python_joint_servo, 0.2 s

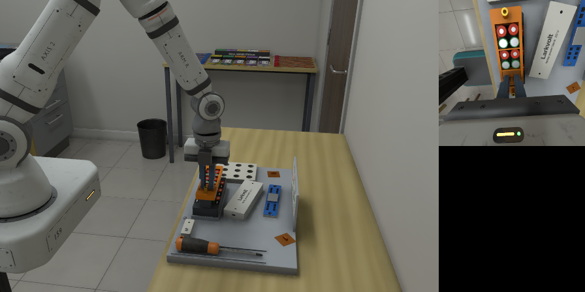R joints -30 32 120 0 29 120, 449 223 908, -1 0 -100, 100 0 -1, 11. Torso joints 548. Base. Camera 613 -664 1440, -13 90 -42, 99 15 0
arm.servo_j([-0.521, 0.551, 2.097, 0.000, 0.503, 2.089])
arm.gripper.move(0.011)
torso.move(0.548)
base.move(0.000, 0.000, 0.000)

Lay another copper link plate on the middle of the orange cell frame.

arm.servo_j([-0.514, 0.523, 2.096, -0.001, 0.523, 2.074])
arm.gripper.move(0.016)
